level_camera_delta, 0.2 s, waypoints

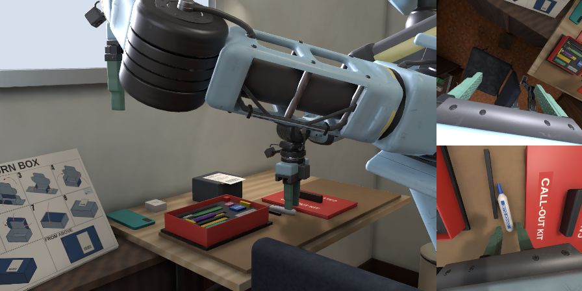R 201 392 1203, 0 100 0, 59 0 81, 29. L -122 63 741, -1 100 0, 51 0 86, 110. Base. Camera 438, 0 19 98, 100 1 0

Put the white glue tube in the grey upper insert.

R500510501500500500500 L500500500 B500500500
